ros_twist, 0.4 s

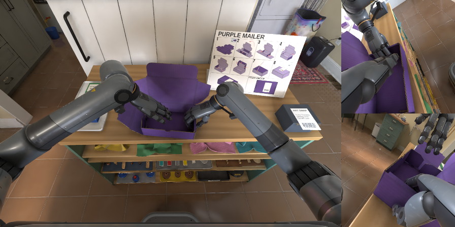R 512 -122 859, -9 5 -99, 0 100 5, 3, tips 22 53 117, 26 73 114, 6 72 110, -15 69 108. L 461 100 973, -9 24 -97, -28 92 26, 28, tips 58 -103 74, 33 -142 96, 6 -152 102, -22 -144 98. Base. Head 0 53. Camera 121 0 1465, 61 0 -79, 0 -100 0

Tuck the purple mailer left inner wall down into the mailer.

right_twist: {linear: {x: 0.000, y: 0.000, z: 0.000}, angular: {x: 0.00, y: 0.00, z: 0.00}}
right_gripper: {position: 0.000}
right_thumb: {thumb_x: 0.000, thumb_y: 0.000, thumb_z: 0.000}
right_index: {index_x: 0.000, index_y: 0.000, index_z: 0.000}
right_middle: {middle_x: 0.000, middle_y: 0.000, middle_z: 0.000}
right_ring: {ring_x: 0.000, ring_y: 0.000, ring_z: 0.000}
left_twist: {linear: {x: 0.117, y: 0.143, z: 0.018}, angular: {x: -0.41, y: -0.07, z: -0.30}}
left_gripper: {position: 0.028}
left_thumb: {thumb_x: 0.000, thumb_y: 0.000, thumb_z: 0.000}
left_index: {index_x: 0.000, index_y: 0.000, index_z: 0.000}
left_middle: {middle_x: 0.000, middle_y: 0.000, middle_z: 0.000}
left_ring: {ring_x: 0.001, ring_y: -0.001, ring_z: 0.003}
cmd_vel: {linear: {x: 0.000, y: 0.000}, angular: {z: 0.000}}
head: {pan: 0.00, tilt: 0.00}
